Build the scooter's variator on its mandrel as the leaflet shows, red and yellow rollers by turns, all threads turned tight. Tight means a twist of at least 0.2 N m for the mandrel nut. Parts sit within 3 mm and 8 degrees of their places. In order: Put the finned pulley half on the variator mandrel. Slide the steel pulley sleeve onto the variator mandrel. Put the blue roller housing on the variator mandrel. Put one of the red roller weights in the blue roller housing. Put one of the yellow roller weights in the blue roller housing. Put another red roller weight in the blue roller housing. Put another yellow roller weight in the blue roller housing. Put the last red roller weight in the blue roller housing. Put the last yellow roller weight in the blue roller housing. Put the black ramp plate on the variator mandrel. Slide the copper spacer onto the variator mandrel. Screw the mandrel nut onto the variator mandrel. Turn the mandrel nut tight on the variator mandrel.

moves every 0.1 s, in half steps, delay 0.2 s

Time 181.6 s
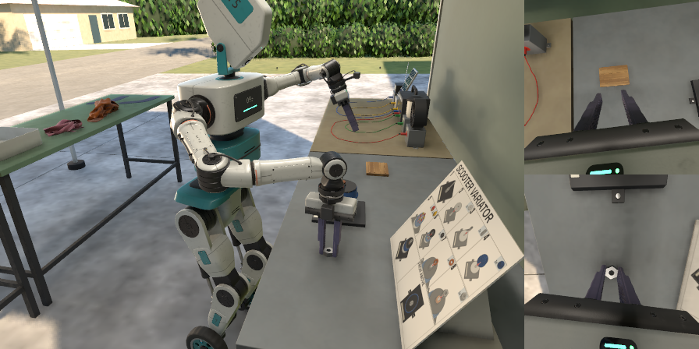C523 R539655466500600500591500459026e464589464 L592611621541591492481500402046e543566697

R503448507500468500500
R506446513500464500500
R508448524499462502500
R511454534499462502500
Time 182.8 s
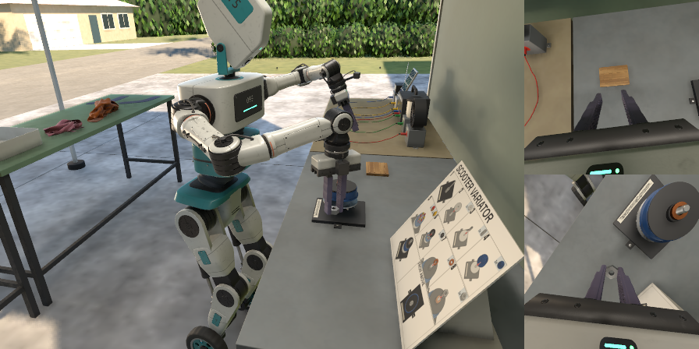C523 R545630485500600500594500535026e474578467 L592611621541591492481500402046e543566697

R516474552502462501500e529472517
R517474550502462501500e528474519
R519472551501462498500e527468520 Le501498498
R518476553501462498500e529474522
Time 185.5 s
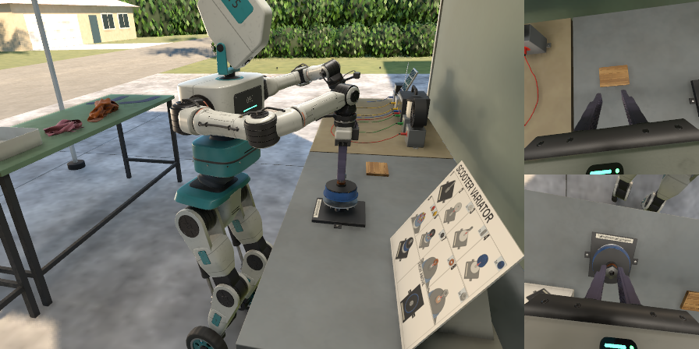C523 R558622524500600500524500597026e495568485 L592611621541591492481500402046e543566697

R500506500
R500502500
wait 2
R500502500500542500500
R500502500500586500500
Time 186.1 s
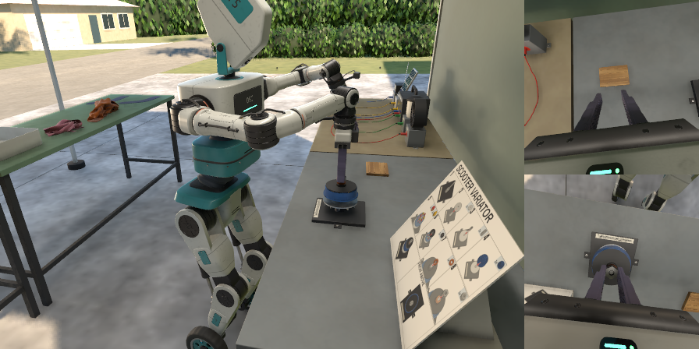C523 R558624524500600500524500597026e495569485 L592611621541591492481500402046e543566697

R500502500500602500500
R500502500500602500500
R500502500500602500500
R500502500500602500500
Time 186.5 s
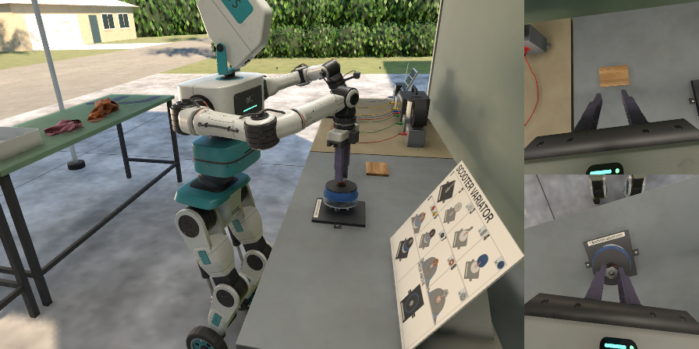C523 R558624524500600500568500573026e495569485 L592611621541591492481500402046e543566697

R500502500500602500500
R498502499500602500500
R498502499500602500500
R498502499499602502500
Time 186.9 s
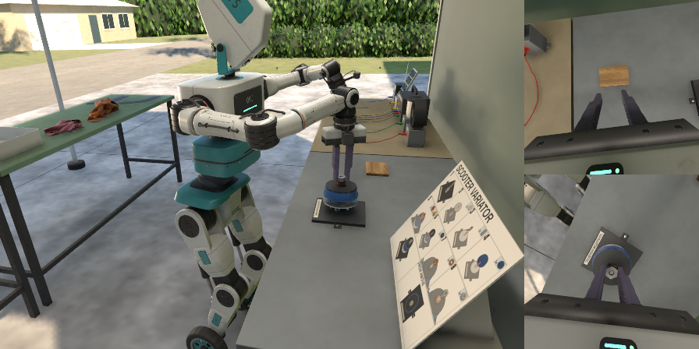C523 R558624524500600500600500505026e495569485 L592611621541591492481500402046e543566697

R498502499499604502500e502510501
R498502499500604500500
R498502499500602500500
R497502501499602502500
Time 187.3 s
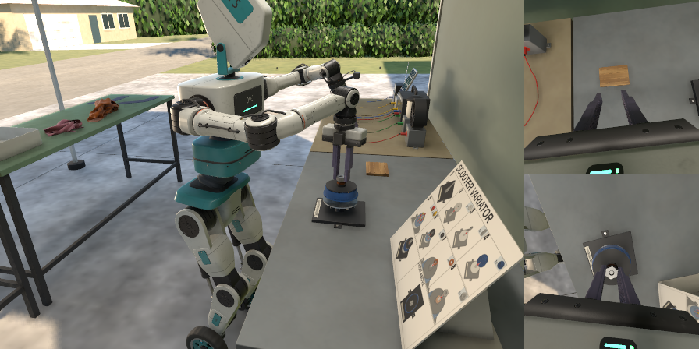C523 R558624524500600500574500433026e495570485 L592611621541591492481500402046e543566697

R497502501499602502500
R497502501500602500500
R497502501500602500500
R497502501502602501500
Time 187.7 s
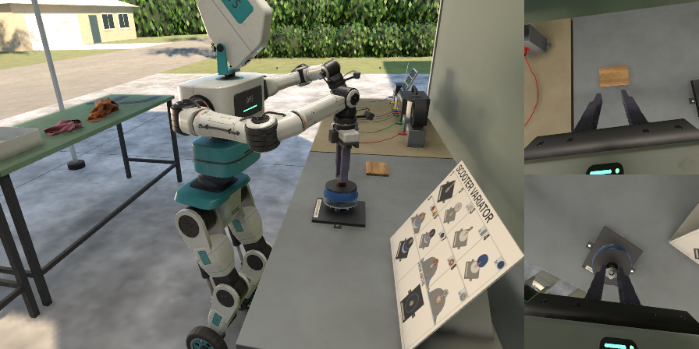C523 R558624524500600500507500400026e496571485 L592611621541591492481500402046e543566697

R497502501502602501500
R496502502499602502500
R496502502499602502500
R498504503502602501500
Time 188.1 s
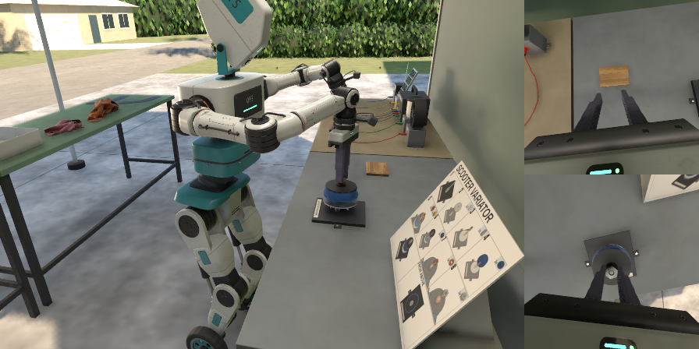C523 R558624524500600500435500424026e495571485 L592611621541591492481500402046e543566697

R498504503502602501500
R498504503502602501500
R499504502502602501500
R499504502502596501512
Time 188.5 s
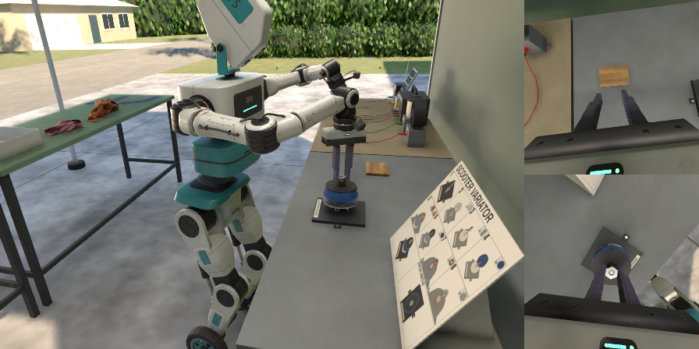C523 R558624524500600500400500491026e495572485 L592611621541591492481500402046e543566697

R499504502500560500500
hold
R501504503502502501500
hold
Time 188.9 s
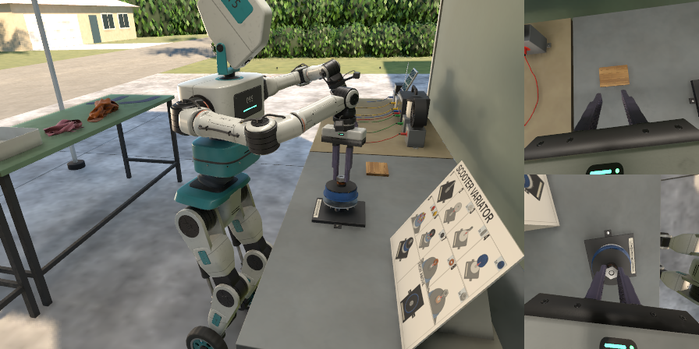C523 R558624524500600500415500553027e495572485 L592611621541591492481500402046e543566697

R500498500500500500500
hold
hold
hold
R500498500500456500500
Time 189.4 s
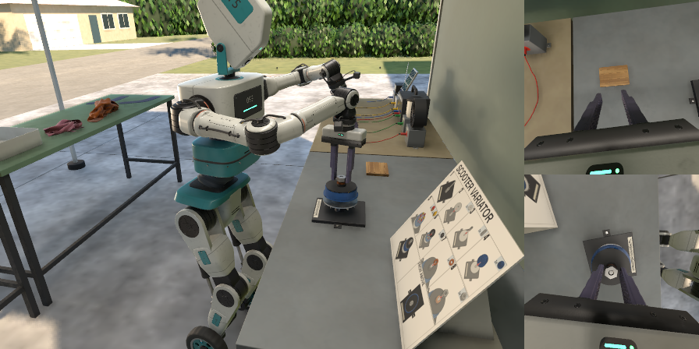C523 R558625524500600500416500554038e496573485 L592611621541591492481500402046e543566697

R500498500500410500500
R500500500500394500500
R500500500500394500500
R500500500500394500500
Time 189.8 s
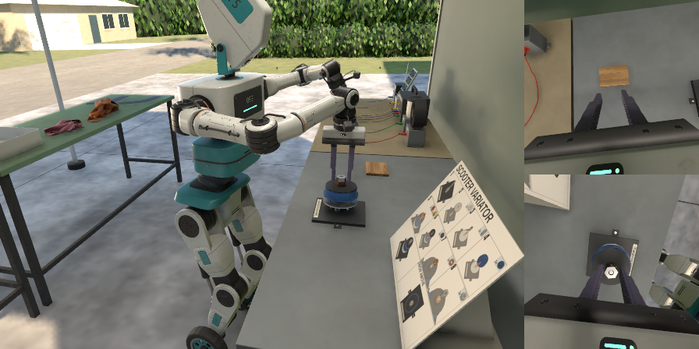C523 R558624524500600500401500514038e496572485 L592611621541591492481500402046e543566697

R500500500501392498500
R500500500503392499500
R500500500500394500500
R502500501500394500500
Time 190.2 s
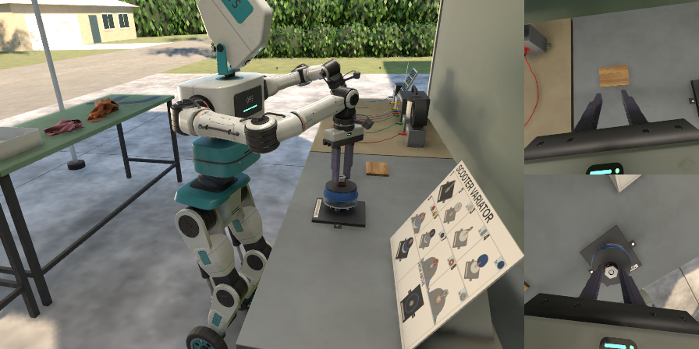C523 R558624524500600500422500438038e495571485 L592611621541591492481500402046e543566697

R502500501500392500500
R500500500500392500500
R500498500500394500500
R500498500500394500500
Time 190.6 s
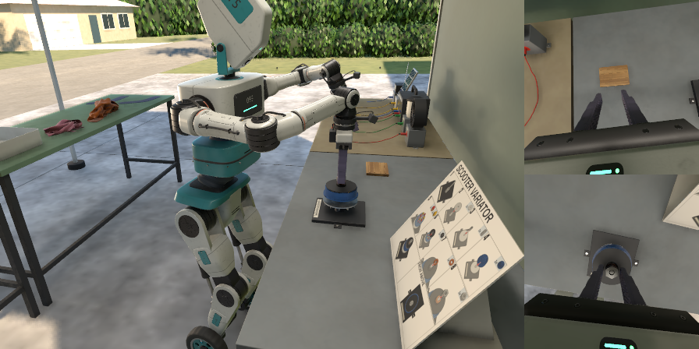C523 R558624524500600500491500400038e496571485 L592611621541591492481500402046e543566697

R500500500501394498500
R501500498501394498500
R501500498500394500500
R500500500500392500500
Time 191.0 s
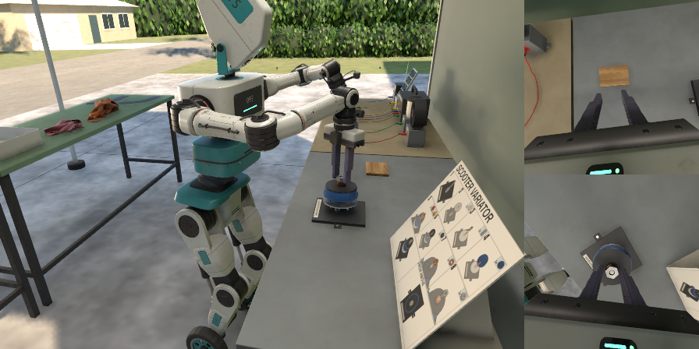C523 R558624524500600500565500424038e495570485 L592611621541591492481500402046e543566697

R499500502500392500500
R500500500500394500500
R500500500500394500500
R502500501500394500500
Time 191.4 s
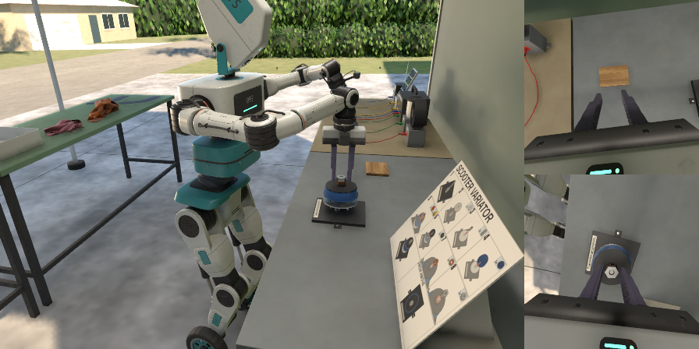C523 R558624524500600500600500495038e495570484 L592611621541591492481500402046e543566697

R500498500500394500500
R500498500500392500500
R500500500500392500500
R500500500500394500500
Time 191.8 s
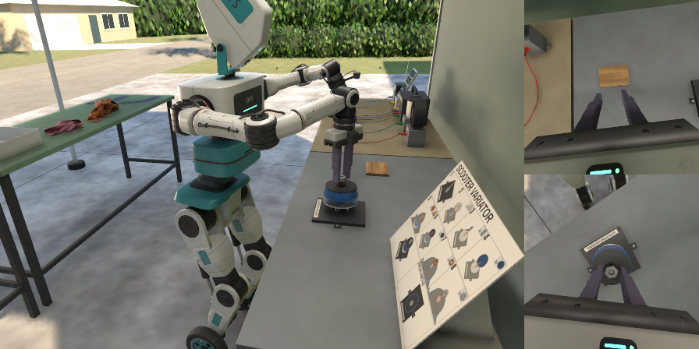C523 R558624524500600500573500569038e495569485 L592611621541591492481500402046e543566697

R500500500500402500462
R500500500500438500500
hold
hold
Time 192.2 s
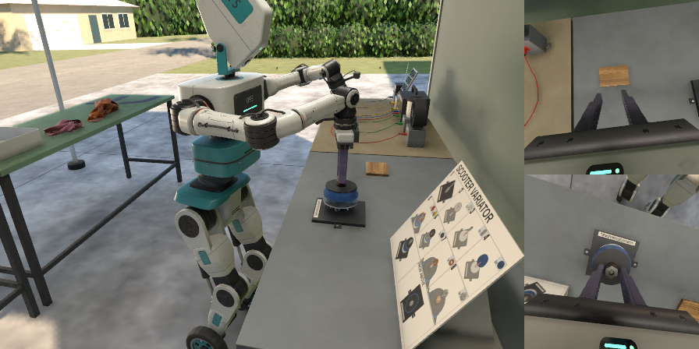C523 R558624524500600501507499600038e495569484 L592611621541591492481500402046e543566697

R501500498500508500500
R500500500500544500500
R500500500499584502500
R500500500499602502500
